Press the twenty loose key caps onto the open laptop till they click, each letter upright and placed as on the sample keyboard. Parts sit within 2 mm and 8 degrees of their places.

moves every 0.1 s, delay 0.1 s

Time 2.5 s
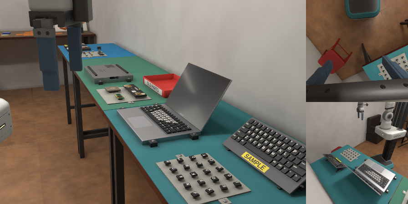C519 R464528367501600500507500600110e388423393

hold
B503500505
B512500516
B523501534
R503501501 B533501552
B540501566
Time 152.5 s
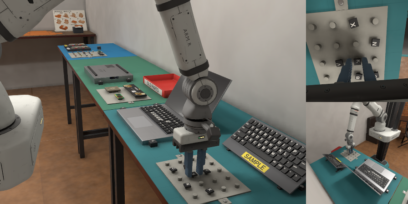C519 R527608426500600500406500465021e488466417

hold
R500499500500500500495
hold
hold
R500498500500502500500
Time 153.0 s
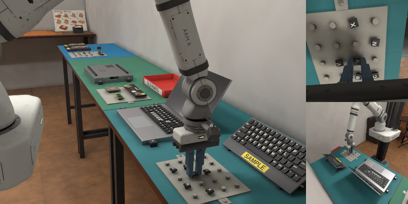C519 R527608426500600500406500465015e487466417

R500495500500505500500
R499492502500510500500
R498490505500516500500
R498490510500522500500
R498490515499527500500
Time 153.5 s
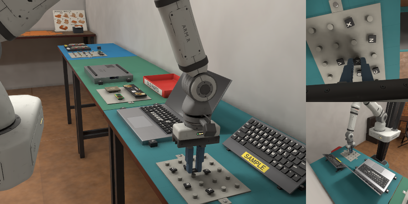C519 R527605427500600500402500478015e486464417

R497492520499530500500
R497494525500532500500
R496497530500532500500
R495499534500532500500
R494500536500531500500
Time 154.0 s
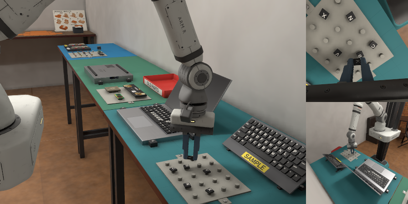C519 R526602436500600500403500525015e483462424

R494500537500531500500
R494500537500532500500
R494500537500532500500
R494499537501532499500
R494499537501532499500
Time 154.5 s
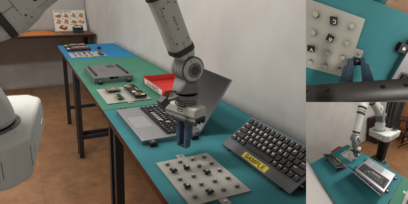C519 R523602457500600499436500577015e480464436

R495500538500532500500
R495500538500531500500
R495500537500531500500
R494499537500532500500
R494500537500532500500
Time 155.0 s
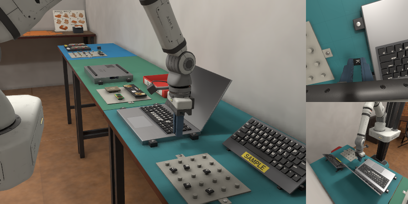C519 R521602475500600500481500598015e476467447

R494501537500532500500
R494500537501532499500
R494499537501531499500
R495500536500531500500
R495500533500532500500
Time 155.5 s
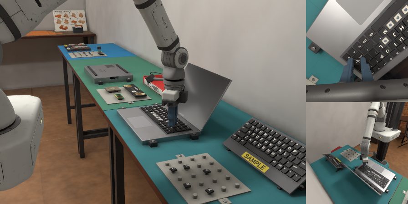C519 R518602496500600500542500591015e473472457

R496500528500532500500
R496500523500532499500
R497502519500530500500
R498504515501526500500
R499505510501520500500
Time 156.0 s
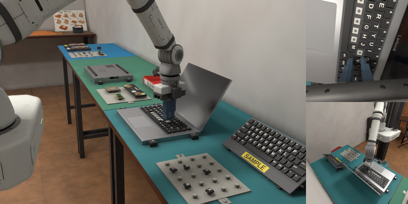C519 R516602510500600500584500555015e470477464

R499505506500513499500
R499505503500507500500
R499505501500503500500
R500503500
hold
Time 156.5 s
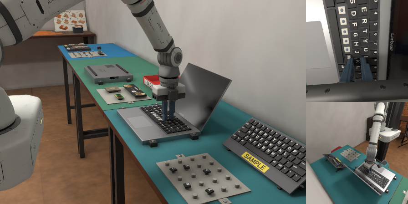C519 R516605513500600500594500535015e470480466

hold
hold
R500500500500500500510
R500500500500500500506
hold
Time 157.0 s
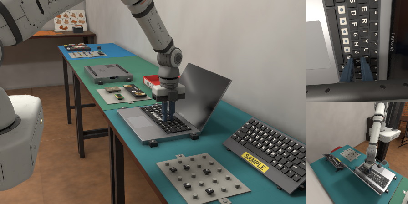C519 R515605513500600500594500535015e470480466

hold
hold
R500498500
R500497500
R500497500
R500498499
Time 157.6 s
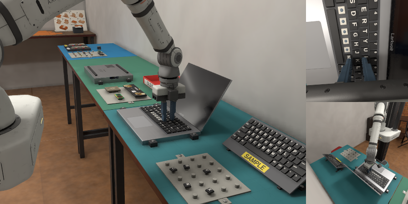C519 R516605513500600500594500535021e470480466

hold
hold
R500500500500500500495
hold
hold
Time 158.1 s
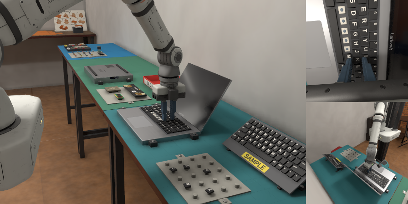C519 R516604513500600500594500535021e470480466

R500500500500500500495
hold
R500500500500500500497
hold
R500499500500500500497
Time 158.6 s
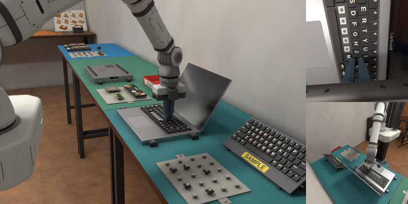C519 R516604513500600500594500535007e470480466

hold
hold
R499501500
R499503500
R500506500
R500508500
